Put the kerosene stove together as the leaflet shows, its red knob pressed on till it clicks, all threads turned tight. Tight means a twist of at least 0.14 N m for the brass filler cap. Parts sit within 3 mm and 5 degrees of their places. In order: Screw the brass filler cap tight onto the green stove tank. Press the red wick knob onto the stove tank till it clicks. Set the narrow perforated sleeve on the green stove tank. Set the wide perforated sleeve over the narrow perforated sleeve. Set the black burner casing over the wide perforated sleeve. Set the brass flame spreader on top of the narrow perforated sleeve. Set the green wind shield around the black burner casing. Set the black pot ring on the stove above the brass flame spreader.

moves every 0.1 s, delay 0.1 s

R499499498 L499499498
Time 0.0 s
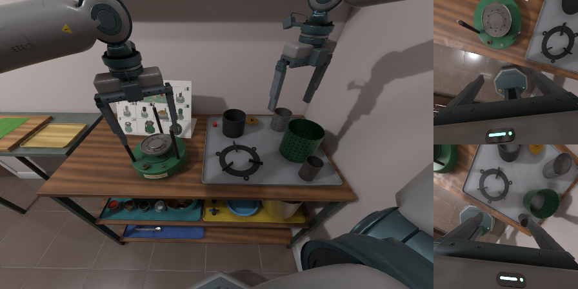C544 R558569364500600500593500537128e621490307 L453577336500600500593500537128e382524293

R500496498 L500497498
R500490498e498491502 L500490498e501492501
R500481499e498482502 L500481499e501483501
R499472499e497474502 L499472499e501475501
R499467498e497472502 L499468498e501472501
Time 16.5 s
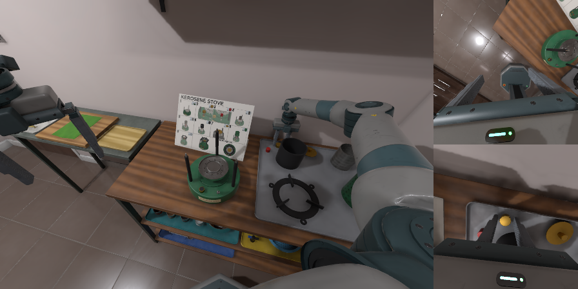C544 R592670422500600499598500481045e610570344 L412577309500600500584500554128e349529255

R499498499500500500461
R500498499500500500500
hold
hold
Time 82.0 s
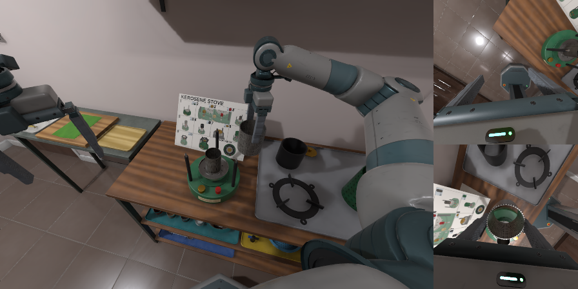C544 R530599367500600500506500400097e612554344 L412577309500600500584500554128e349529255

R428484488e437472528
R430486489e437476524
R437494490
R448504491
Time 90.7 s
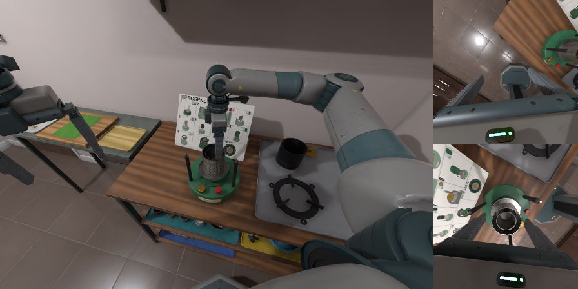C544 R503616364500600500506500400110e588556356 L412577309500600500584500554128e349529255

R566509520e553503476
R567509519e554501473
R567509518500500500508
R567509518
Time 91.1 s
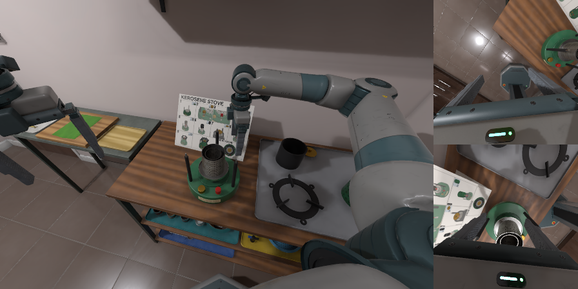C544 R523618371500600500506500400110e605556349 L412577309500600500584500554128e349529255

R567510518500500499504
R567511518
R567511517501500499506
R567511517
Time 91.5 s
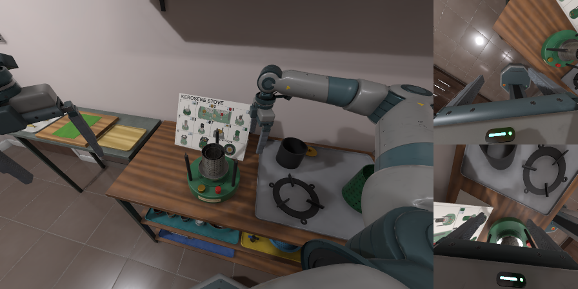C544 R544621378500600499506499400122e620557339 L412576309500600500584500554128e349529255

R567510517e532498470
R567510517
R567511517500501500500
R567512517
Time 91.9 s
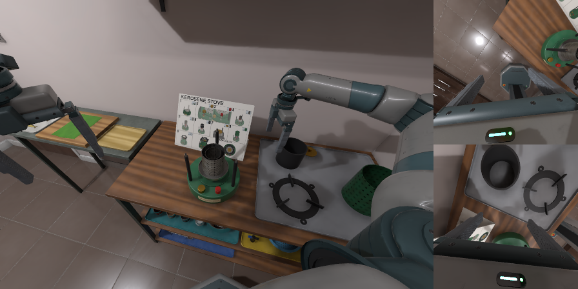C544 R566625384500600500506500400128e631557328 L412577309500600500584500554128e349529255

R567511517
R567510517
R566510516
R559513514
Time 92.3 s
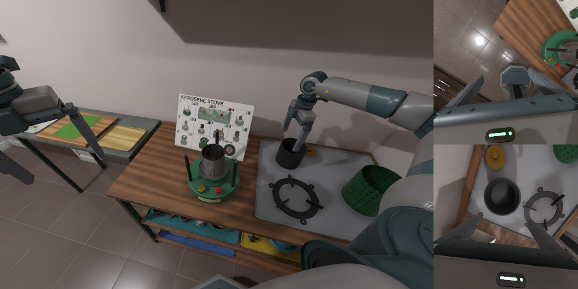C544 R588630389499600499505499400128e638558320 L412577309500600500584500554128e349529255

R549518512
R533520507501499499500
R518518504
R507511500
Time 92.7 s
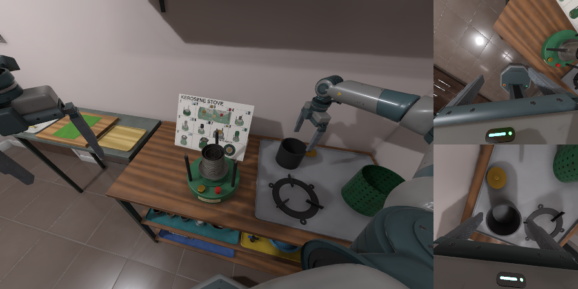C544 R605635394499600499505499400128e641559317 L412577309500600500584500554128e348529256

hold
hold
R500499499
R500499499
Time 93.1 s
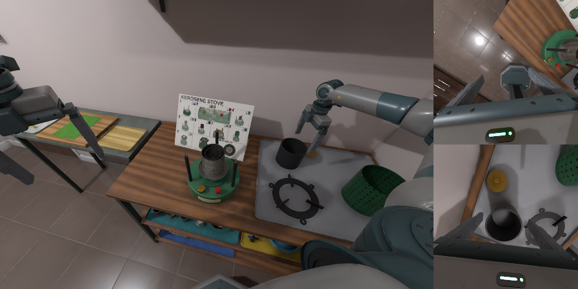C544 R607638394500600500506500400128e641559317 L412577309500600500584500554128e348530255

hold
R499502499
R499507499
R499517498
R498529498
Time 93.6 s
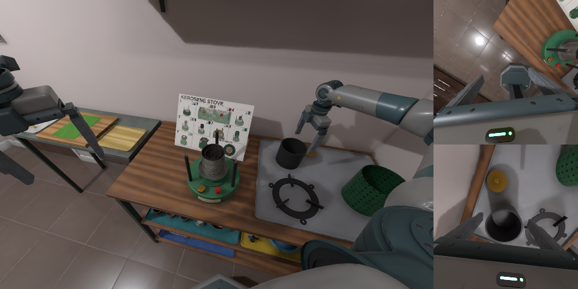C544 R607639395500600500506500400128e641560317 L412577309500600500584500554128e348529256

R492532498
R485527498
R480517498
R480509497e493502509
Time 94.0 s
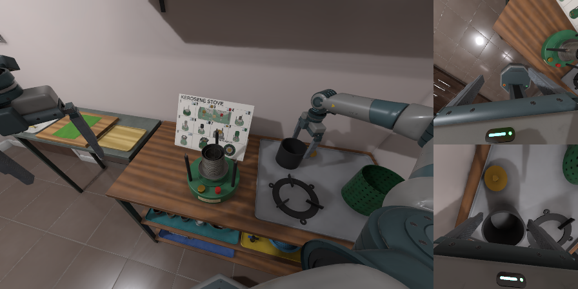C544 R605649394500600500506500400128e639562318 L412577309500600500584500554128e348529255

R485503498
R490500498
R494499498
hold
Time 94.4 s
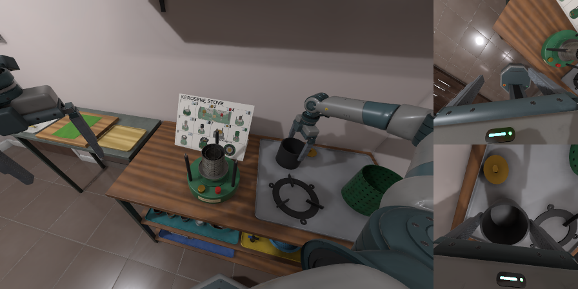C544 R600651394500600500506500400128e638562320 L412577309500600500584500554128e349529255

hold
hold
R499498499500500500460
R500498499500500500460
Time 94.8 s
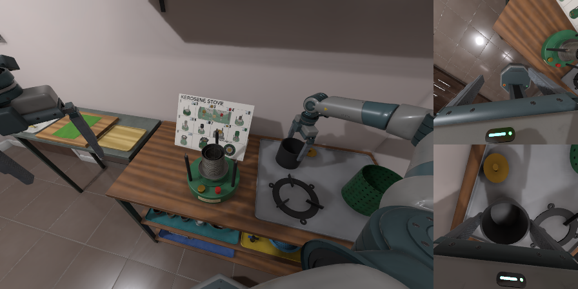C544 R599651394500600500506500400127e638562320 L412577309500600500584500554128e349529255

R500498499500500500490
R500498499500500500490
R500498499500500500490
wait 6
R498498498
hold
hold
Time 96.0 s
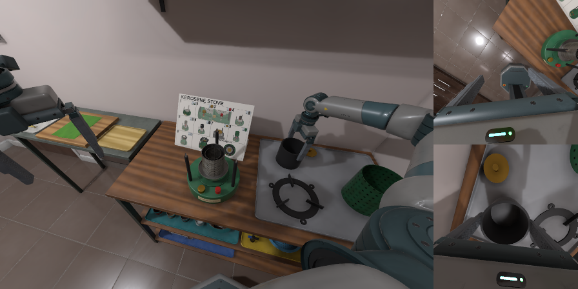C544 R599651394500600500506500400125e638562321 L412577309500600500584500554128e348529255

hold
hold
R499491499
R497484498
R489471496
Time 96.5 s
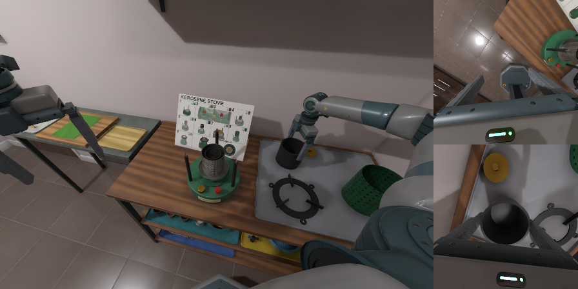C544 R599651394500600500506500400125e638562320 L412577309500600500584500554128e348529255

R479462492
R465456488
R453456484
R444456482
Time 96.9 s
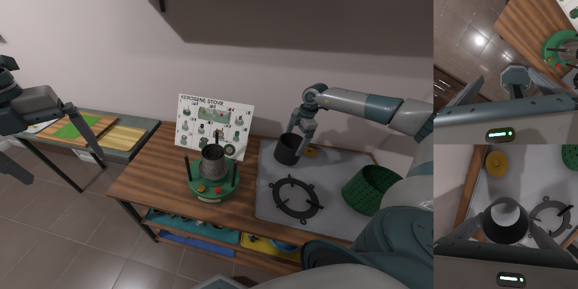C544 R591639392500600500506500400125e638560320 L412577309500600500584500554128e348529255

R441456481
R440456481e483489521
R441456480e478490524
R440456480e476489526
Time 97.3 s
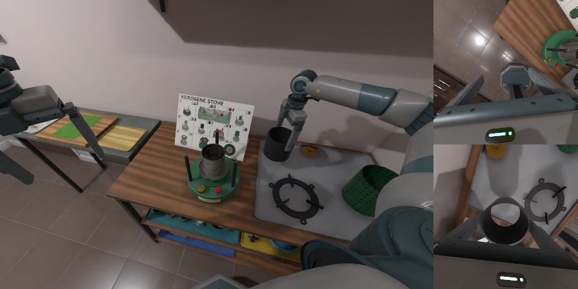C544 R573626386500600500506500400125e634558325 L412577309500600500584500554128e349529255

R440457480e472490529
R440457480e469489529
R441457480e464486531
R441457480e463484530
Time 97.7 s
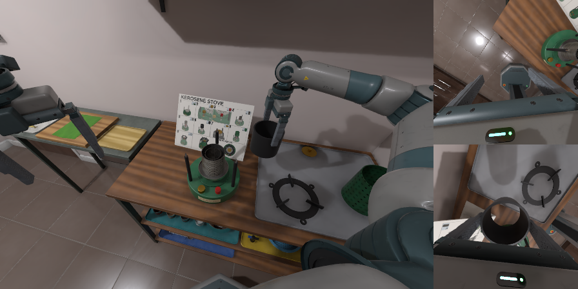C544 R554612380500600500506500400125e626554333 L412577309500600500584500554128e349529255

R440457480
R439460479500501500500
R437463479
R435469478
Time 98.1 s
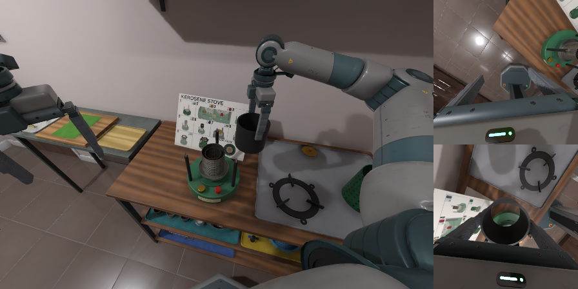C544 R534599374500600500505500400125e614548343 L412577309500600500584500554128e349529255

R433474478
R432478477e440484526
R433483477e442483522
R441495479500499501500e447491518
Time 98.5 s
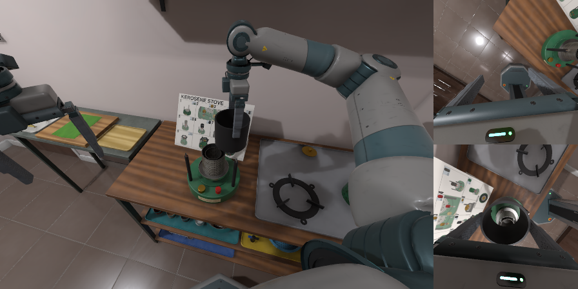C544 R513591367500600500505500400125e596543352 L412577309500600500584500554128e349529255

R453507482
R471515488
R486518493
R496515497
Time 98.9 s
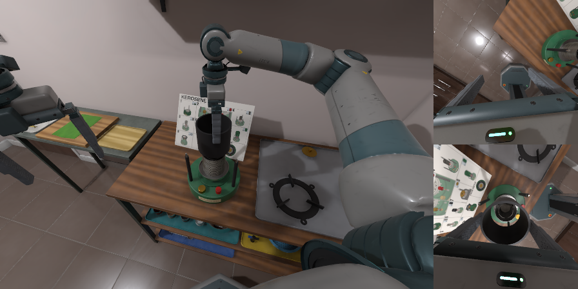C544 R498593362500600500506500400125e582542357 L412577309500600500584500554128e349529255

R500511498
hold
hold
hold
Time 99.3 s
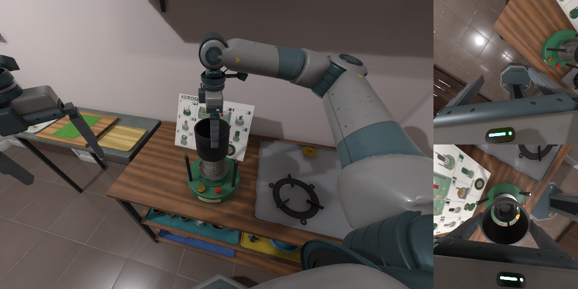C544 R497597362500600500506500400125e581544358 L412577308500600500584500554128e349529255

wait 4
R501499499
hold
hold
R502503499
R502508500
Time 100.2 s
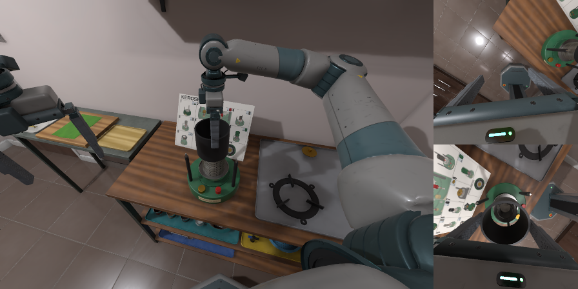C544 R498598362500600500506500400125e582545358 L412577309500600500584500554128e349529255

R502519500
R501530499
R501543499
R501551499
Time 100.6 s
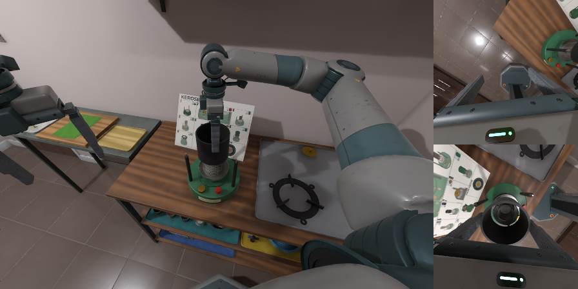C544 R498605362500600500506500400125e582548358 L412577309500600500584500554128e349529255

R501550498
R501543498
R501531498e499514500
R501521498e499510500 Le500501501
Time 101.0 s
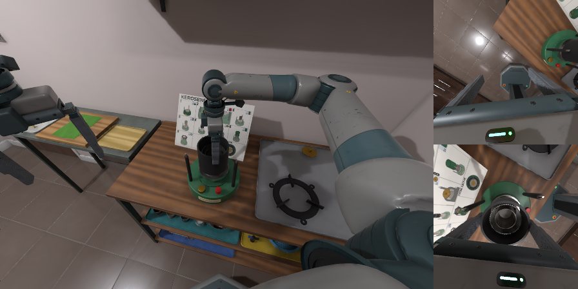C544 R498621362500600500506500400125e583557357 L412577309500600500584500554128e349529255

R500514499e499506500
R500509499
R501507499
hold
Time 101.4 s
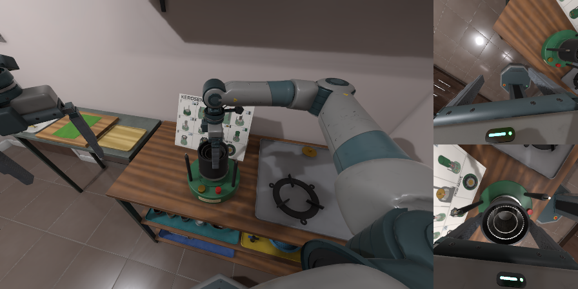C544 R498626362500600500506500400125e583559357 L412577309500600500584500554128e349529255

hold
hold
R500500499500500500510
hold
hold
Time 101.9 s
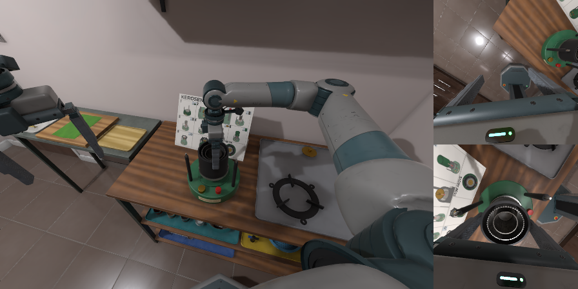C544 R498627362500600500506500400128e583560357 L412577309500600500584500554128e349529255

hold
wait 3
R506496499
R512492500
R515482500
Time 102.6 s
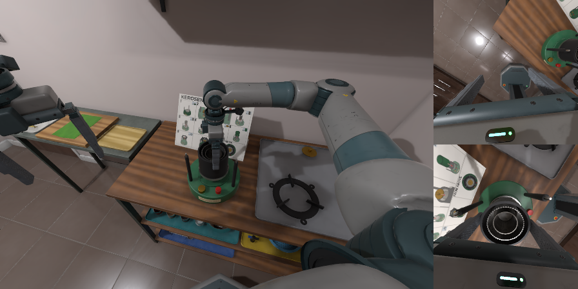C544 R499626362500600500506500400128e584560357 L412577309500600500584500554128e349529255

R516471500
R516462502500502500500
R520457507500504500500
R532462515500506500500
